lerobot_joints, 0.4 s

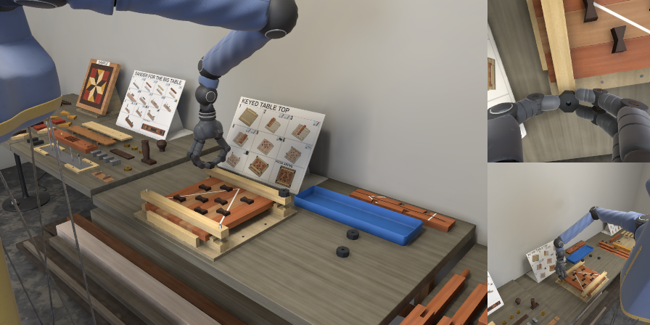R joints 75 52 -107 102 -64 -15 -4, 656 -358 88, -1 -1 -100, -79 62 0, 24, tips 0 -25 158, 15 19 160, -15 22 161. Torso joints 900. Base. Camera -776 -992 724, 88 31 -37, 32 -95 -2
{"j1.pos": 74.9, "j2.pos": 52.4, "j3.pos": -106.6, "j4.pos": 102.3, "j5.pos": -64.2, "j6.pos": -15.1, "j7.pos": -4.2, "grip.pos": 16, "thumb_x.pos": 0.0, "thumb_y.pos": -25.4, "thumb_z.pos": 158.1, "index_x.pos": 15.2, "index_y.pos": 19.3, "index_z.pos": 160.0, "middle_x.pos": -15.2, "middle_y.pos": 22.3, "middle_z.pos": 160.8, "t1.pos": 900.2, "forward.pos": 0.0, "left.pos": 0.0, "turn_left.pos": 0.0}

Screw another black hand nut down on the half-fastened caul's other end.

{"j1.pos": 71.3, "j2.pos": 52.9, "j3.pos": -101.5, "j4.pos": 101.9, "j5.pos": -66.7, "j6.pos": -16.6, "j7.pos": 39.3, "grip.pos": 6, "thumb_x.pos": 0.0, "thumb_y.pos": -8.4, "thumb_z.pos": 149.1, "index_x.pos": 15.2, "index_y.pos": 3.5, "index_z.pos": 151.9, "middle_x.pos": -15.2, "middle_y.pos": 3.5, "middle_z.pos": 151.7, "t1.pos": 900.5, "forward.pos": 0.0, "left.pos": -0.1, "turn_left.pos": 0.0}
